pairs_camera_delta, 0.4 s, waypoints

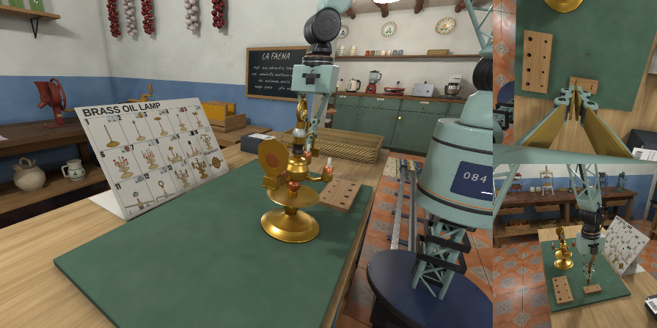R 201 -71 801, -4 94 35, -84 -22 49, 1. Camera 355, 3 -94 -35

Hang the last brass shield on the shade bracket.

position x=-6 y=-36 z=-74 rotation rx=+1.2 ry=-25.3 rz=-9.8 grip=-1
